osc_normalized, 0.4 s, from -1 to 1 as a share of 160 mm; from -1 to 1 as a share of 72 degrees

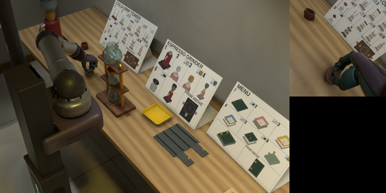R 428 582 39, 0 0 -100, 96 27 0, 13, tips 16 30 125, 24 58 125, 6 57 126, -10 41 61, -21 40 55. Base. Camera -359 -1049 1377, 44 61 -65, 81 -59 0

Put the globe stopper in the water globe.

[-0.004, -0.010, 0.488, 0.000, 0.000, 0.000, 0.99, 0.000, 0.000, 0.000, 0.000, 0.000, 0.000, 0.000, 0.000, 0.000, 0.000, 0.000, -0.011, 0.000, 0.004, -0.008, 0.000, 0.000, 0.000]
